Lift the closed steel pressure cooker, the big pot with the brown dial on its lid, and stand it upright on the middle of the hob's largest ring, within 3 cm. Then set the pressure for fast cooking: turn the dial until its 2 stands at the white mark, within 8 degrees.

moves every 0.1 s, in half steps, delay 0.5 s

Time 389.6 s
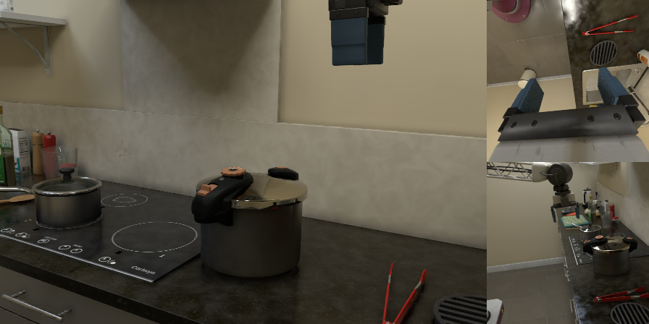C511 R538497393506600500545498589094e413435296

hold
R499502502500502500500
R499502504502504501500
R494506513504512499500
R486512523505522498500
R477518534507530498500
R472522545509534499500
R466524554511536500500
R463524557511538500500
R461524558511538500500
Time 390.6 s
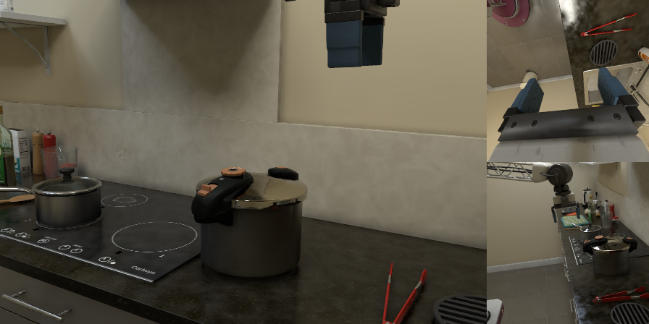C511 R536499396507600501552495585094e413435296

R460524560511536500500
R458524560512536502500
R461524558512536502500
R461522558512536502500
R460522560512536502500
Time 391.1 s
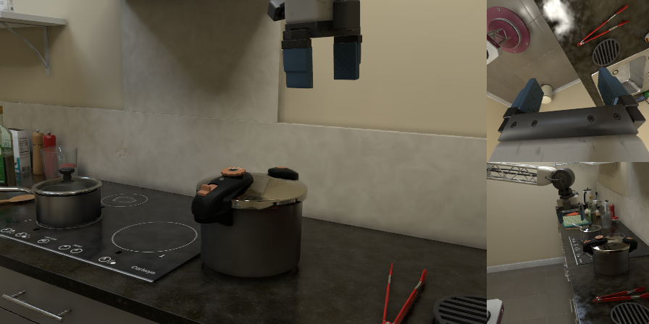C511 R528504408509599507575489565094e413436297

R460522560514536503500
R458524560513536505500
R459524558513536505500
R461526558511534504500
R463526559513534506500
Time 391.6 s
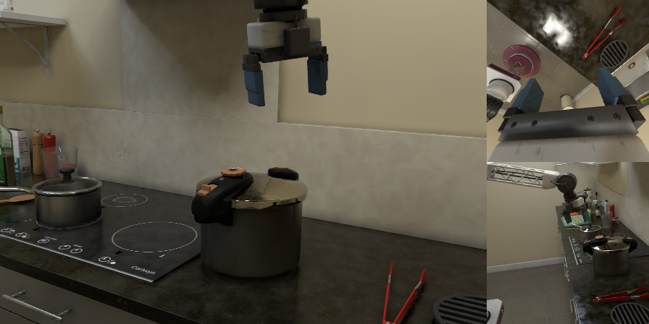C511 R517511426511598515594485532094e413436299

R463528559513536506500
R463528559513536506500
R463528559513534506500
R465530558514534507500
R467534558514534507500
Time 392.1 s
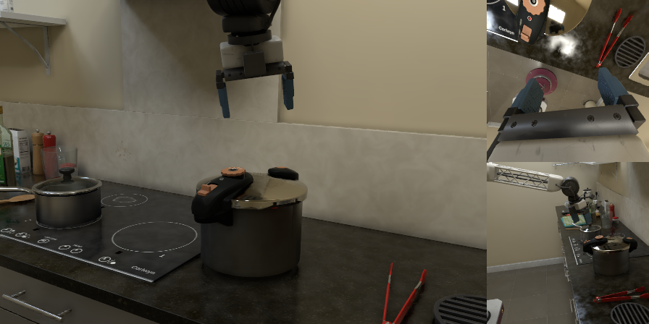C511 R506518441513597522599487498094e413437304

R473540554514534507500
R478544552514534509500
R488540540514532509500
R494534530512530508500
R499524516511522506500
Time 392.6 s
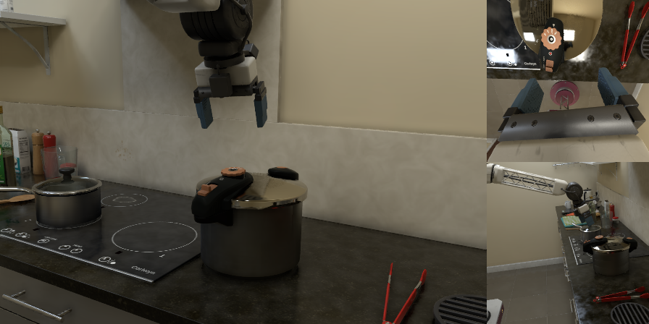C511 R496526457516595528593495465094e415439311

R501516509505514504500
R501506503
R500502500502502501500
hold
hold
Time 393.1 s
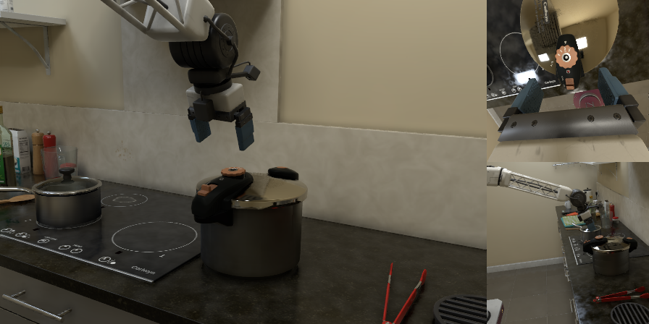C511 R493536467518592534580507441094e417440317

R502500501498500499488
R504504506496500501500
R507512511493500502500
R512520519488500504500
R518528527485500507500
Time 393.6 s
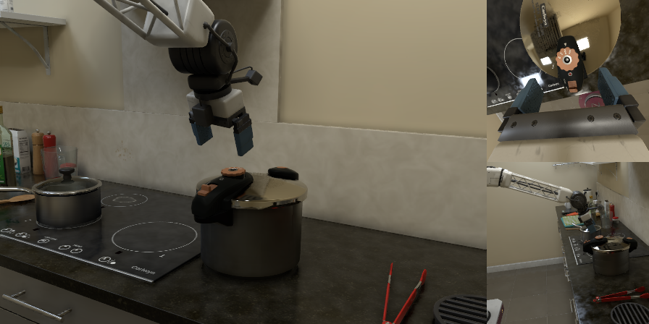C511 R493536467518592535578508438094e417441317

R519536530480500508500
R520540533480500508500
R517544529483500507500
R515544524485502506500
R510542514490502503500
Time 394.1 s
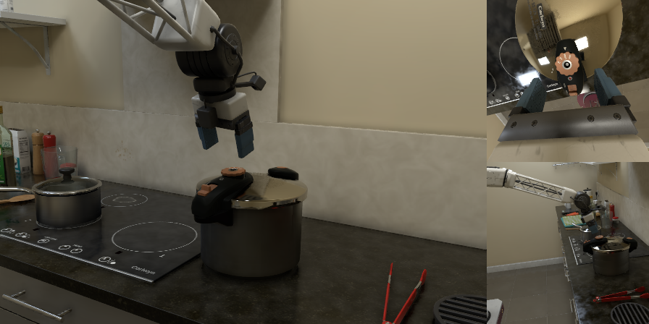C511 R496540471515595527578505438082e421443325

R506540506496500501500
R501536503
R500532500
R500522500
R500514500
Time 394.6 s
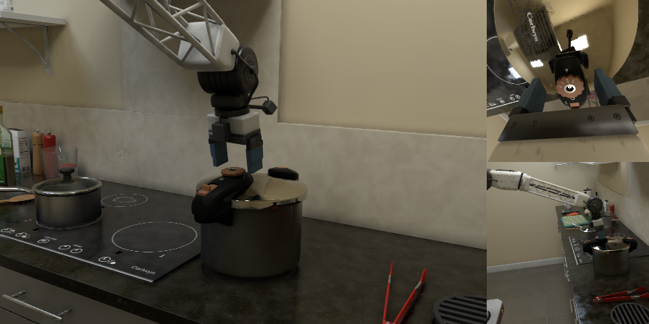C511 R500550477510599513577501437082e428447338

R500508500500500500460
R500508500500500500460
R500508500500500500460
hold
R500510500502500501460
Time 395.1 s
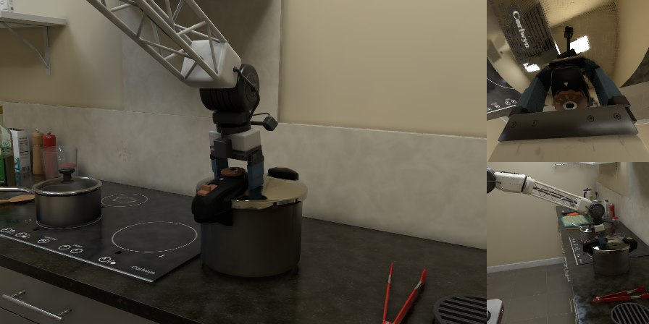C511 R500558478510599512578500437082e430449342

R500510500502500501460
R499510502500500500490
R499510502500500500490
R499510502502500501490
hold
hold
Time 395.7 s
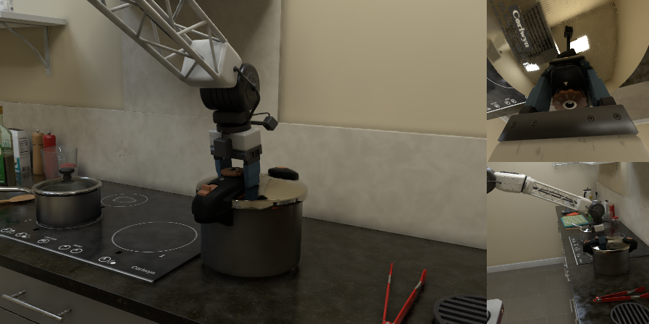C511 R500557477510599512578500437061e430449342

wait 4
R499506502
R501500503
R504492506497500501500
R511482512494500504500
R520470522489500509500
R527462531485500514500
R534460542480500516500
R540458550476502519500
R542462555476502521500
R544466556476500519500
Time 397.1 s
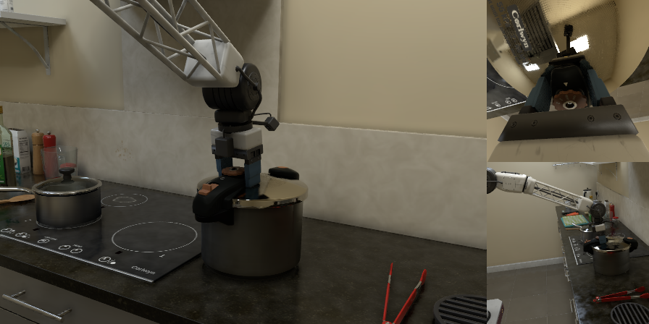C511 R501556479507599508578500437061e432451346

R544472556476498519500
R545476554478500520500
R544482551479500518500
R537486545482500515500
R528486535487500512500
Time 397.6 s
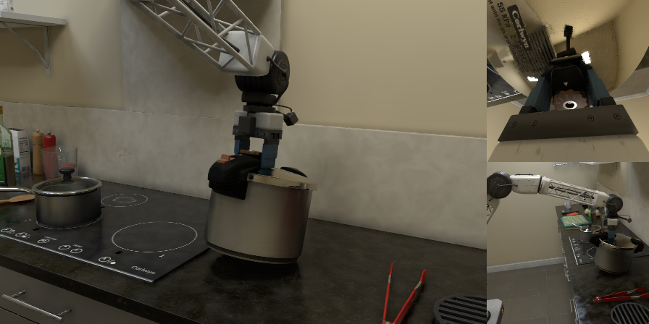C511 R510549490490599487577500436061e445462366

R519486526491500507500
R510482514
R504476506
R501468503
R501462503497500503500
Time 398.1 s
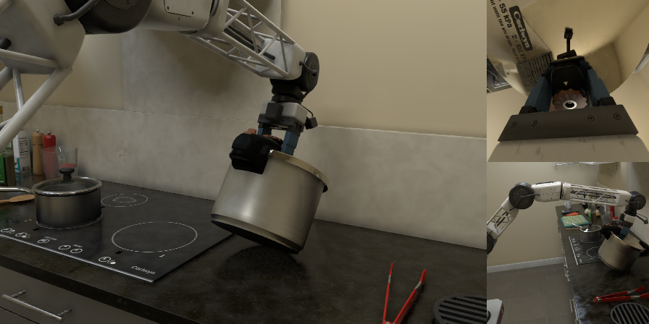C511 R521546502474591468578500437061e458478385

R501462503
R503454503
R503458503
R501466503
hold
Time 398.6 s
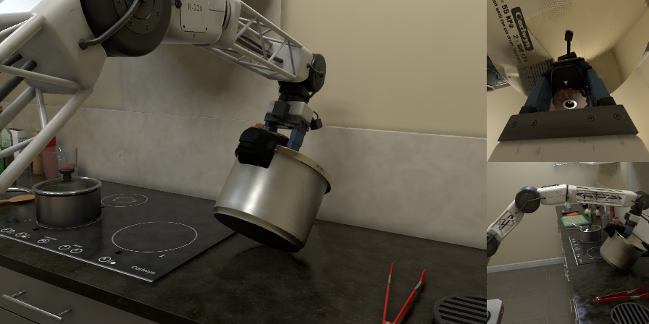C511 R523545505473590466578500437061e459480387

hold
R502482501495500502500
R502482501494500504500
hold
hold
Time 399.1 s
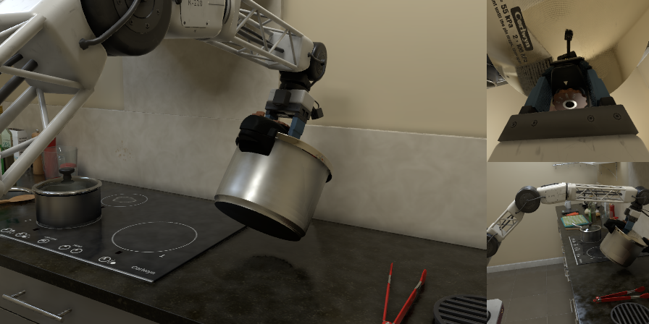C511 R523539505472590466578500437061e459480387

hold
hold
R499486502496500505500
hold
hold
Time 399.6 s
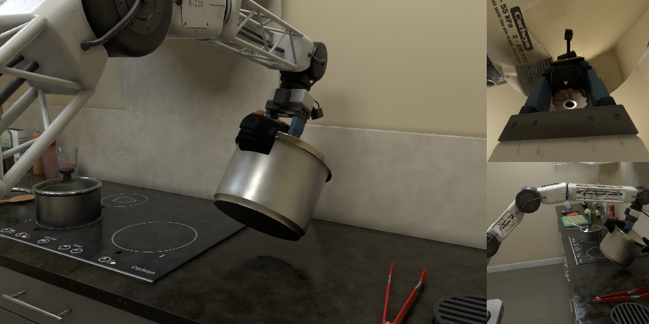C511 R523538505472589465578500437061e459480387

R496484505494500500500
R489484509494500498500
R478484514
R471484515496500501500
R461486520
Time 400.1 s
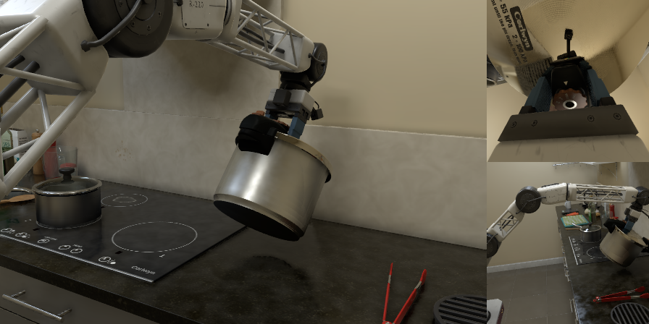C511 R523538505471589465578500437061e460481387

R453484526495500502500
R441484535497500508500
R432484538499500508500
R424486541
R417484543499498504500
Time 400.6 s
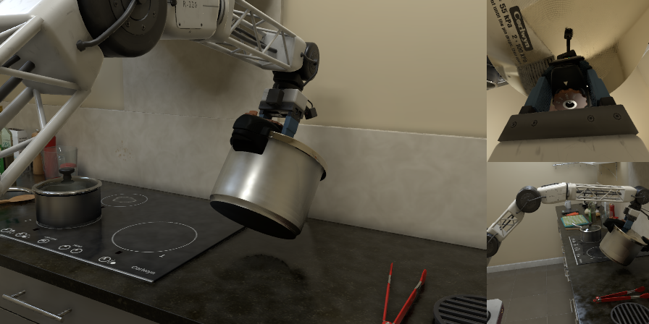C511 R518538508474589463577496437061e456480389

R414484546
R411484548
R414486546496500505500
R419486544497500508500
R427486540499498508500
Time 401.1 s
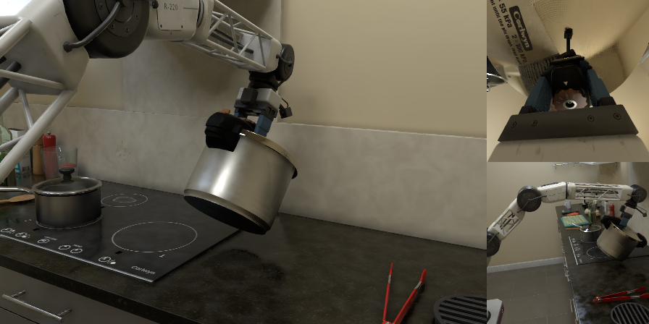C511 R500538517472589464577499436061e449481393

R432488538
R445492532
R455498527
R468500519
R474502514496500501500
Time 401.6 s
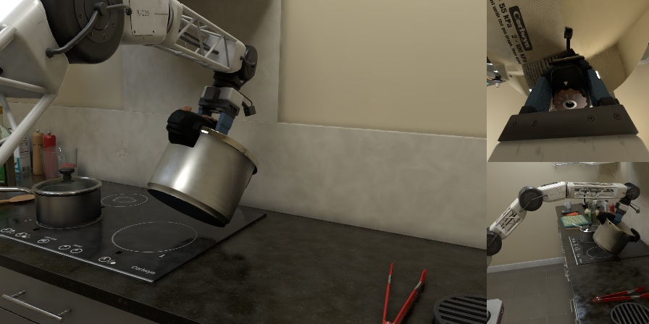C511 R477539529469588466577502436061e440483399

R481500506496500499500
R485498501498500495500
R484492490502500494500
R479490480508500494500
R475486468513500492500
